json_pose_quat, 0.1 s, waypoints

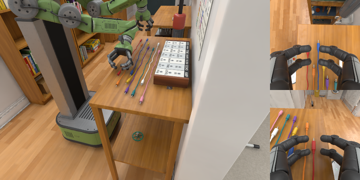R 400 -173 793, -2 -85 -53, -100 -1 6, 24, tips 18 -21 131, 18 20 131, -18 20 131, -18 -20 131. L 429 285 848, 0 43 -90, 100 0 0, 16, tips 18 16 130, 18 -16 130, -18 -16 130, -18 16 130. Base. Camera 689 -800 1183, -25 75 -61, 96 28 -4
{"right": {"position": [0.400, -0.173, 0.793], "rotation": [0.358, 0.631, -0.605, 0.327], "gripper": 0.024, "thumb": [0.018, -0.021, 0.131], "index": [0.018, 0.020, 0.131], "middle": [-0.018, 0.020, 0.131], "ring": [-0.018, -0.020, 0.131]}, "left": {"position": [0.429, 0.285, 0.848], "rotation": [0.156, -0.688, -0.691, -0.155], "gripper": 0.016, "thumb": [0.018, 0.016, 0.130], "index": [0.018, -0.016, 0.130], "middle": [-0.018, -0.016, 0.130], "ring": [-0.018, 0.016, 0.130]}, "base": [0.000, 0.000, 0.000]}

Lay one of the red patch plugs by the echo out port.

{"right": {"rotation": [0.358, 0.630, -0.606, 0.328], "gripper": 0.026, "thumb": [0.018, -0.026, 0.131], "index": [0.018, 0.019, 0.131], "middle": [-0.018, 0.019, 0.131], "ring": [-0.018, -0.019, 0.131]}, "left": {"rotation": [0.154, -0.687, -0.694, -0.152], "index": [0.018, -0.016, 0.131], "middle": [-0.018, -0.016, 0.131], "ring": [-0.018, 0.016, 0.131]}}
